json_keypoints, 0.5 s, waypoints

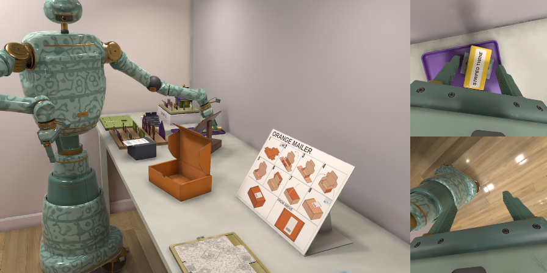R 329 -243 913, 2 18 -98, 68 -73 -12, 90. L 356 773 842, 36 30 -89, 63 -78 -1, 71. Base. Camera 1731 -955 1456, -61 73 -30, 76 65 3
{"right": {"points": [325.9, -264.5, 1030.7, 291.4, -203.3, 919.0, 365.6, -283.1, 906.3]}, "left": {"points": [313.7, 737.6, 948.2, 385.1, 738.0, 841.6, 327.8, 808.6, 842.3]}, "base": [0.0, 0.0, 0.000]}

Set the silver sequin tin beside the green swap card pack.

{"right": {"points": [326.0, -264.7, 1030.6, 291.5, -203.6, 918.9, 365.7, -283.3, 906.2]}, "left": {"points": [313.1, 738.2, 932.3, 384.6, 738.6, 825.7, 327.2, 809.2, 826.4]}, "base": [0.0, -0.1, 0.000]}
